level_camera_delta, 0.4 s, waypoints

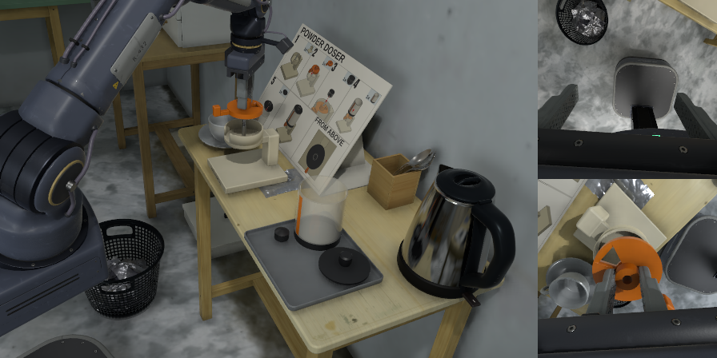R -27 536 1074, -1 100 -2, -31 -2 -95, 26. L -307 404 1101, 0 100 0, 70 0 -71, 110. Base. Camera 742, 3 57 82, 100 -5 0

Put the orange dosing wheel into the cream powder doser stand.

R498508508501500500474 L500500500 B500500501
